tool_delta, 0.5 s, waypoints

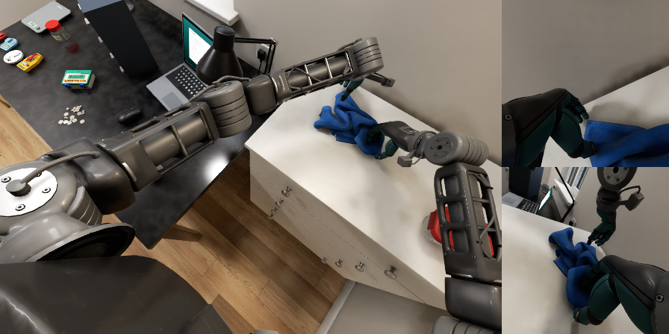R 382 578 290, -2 100 2, -14 -3 99, 44, tips 15 18 124, 21 76 125, 4 76 125, -12 77 122. L 325 569 497, -2 100 -3, -45 -4 -89, 44, tips 15 -17 124, 21 -77 125, 4 -77 125, -12 -77 122. Base. Head 47 69. Camera 806, 0 93 36, 100 0 0

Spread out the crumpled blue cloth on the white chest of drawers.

R499500518500500500501t500499500i500500500m500500499r500501500 L500498519501501500499t500500500i500500501m500501499r500500500 B500500500 E496498
